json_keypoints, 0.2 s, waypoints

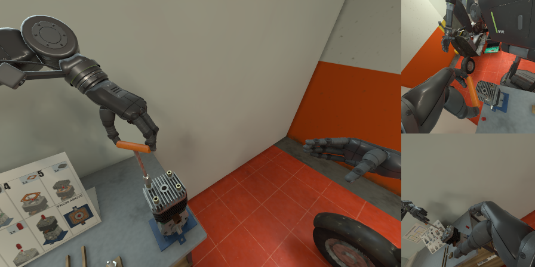R 279 -353 371, 1 98 -17, 100 -2 -6, 96, tips 15 -12 123, 21 106 124, 4 106 125, -13 107 122, -28 104 102. L 370 100 405, -4 0 -100, 30 95 -1, 67, tips 15 -5 124, 24 -98 124, 6 -77 124, -10 -43 56, -22 -42 51. Base. Camera 77 -15 638, 79 -12 -61, -15 -99 0
{"right": {"points": [278.9, -471.4, 391.4, 221.6, -352.2, 374.1, 337.4, -354.1, 366.9], "thumb": [15.0, -12.1, 123.1], "index": [21.1, 105.7, 124.2], "middle": [4.0, 106.3, 125.3], "ring": [-12.5, 106.9, 121.6], "little": [-28.1, 104.4, 102.2]}, "left": {"points": [375.4, 100.2, 524.6, 383.6, 142.0, 404.2, 357.1, 58.8, 405.2], "thumb": [15.1, -5.4, 124.2], "index": [23.7, -97.9, 124.4], "middle": [6.0, -77.4, 124.2], "ring": [-9.7, -43.3, 55.9], "little": [-21.9, -42.2, 50.7]}, "base": [0.0, 0.0, 0.000]}

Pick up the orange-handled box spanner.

{"right": {"points": [278.6, -471.4, 391.4, 221.4, -352.3, 374.1, 337.1, -354.1, 366.9], "thumb": [14.9, -12.0, 123.1], "middle": [3.9, 106.3, 125.3], "ring": [-12.6, 106.7, 121.6]}, "left": {"points": [374.8, 100.9, 521.1, 380.7, 136.0, 400.7, 358.6, 66.2, 401.6], "thumb": [17.1, -24.4, 123.2], "index": [22.5, -76.8, 125.4], "middle": [6.0, -78.9, 124.6], "ring": [-9.8, -43.0, 56.3], "little": [-21.6, -42.1, 51.5]}, "base": [0.1, 0.0, 0.000]}
